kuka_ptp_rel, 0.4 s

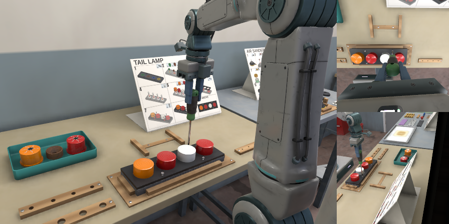R joints 8 3 -10 103 0 74 -23, 448 -122 1076, 0 -1 -100, 10 -100 1, 31. Torso joints 430. Base. Camera -117 388 1351, 74 -55 -40, -57 -82 6

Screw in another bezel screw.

PTP_REL {A1 -1.25, A2 0.26, A3 -1.58, A4 -0.28, A5 0.05, A6 0.72, A7 45.60}
GRIP(21.4)
